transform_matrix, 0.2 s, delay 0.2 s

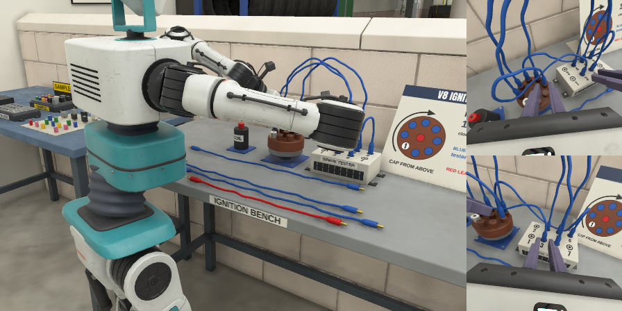R 599 -219 115, 77 36 -52, 43 -90 0, 21. L 576 -42 155, 75 -7 -66, -9 -100 1, 21. Base. Camera -406 -948 521, 60 73 -34, 77 -64 -1
right matrix: 0.470 0.428 0.772 0.599 0.227 -0.904 0.363 -0.219 0.853 0.004 -0.522 0.115; gripper: 0.021
left matrix: 0.656 -0.091 0.749 0.576 -0.056 -0.996 -0.072 -0.042 0.753 0.005 -0.658 0.155; gripper: 0.021
base: 0.000 0.000 0.000

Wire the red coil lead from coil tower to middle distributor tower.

right matrix: 0.484 0.436 0.759 0.593 0.249 -0.900 0.359 -0.223 0.839 0.015 -0.544 0.114; gripper: 0.030
left matrix: 0.659 -0.099 0.746 0.572 -0.070 -0.995 -0.071 -0.041 0.749 -0.006 -0.663 0.154; gripper: 0.030
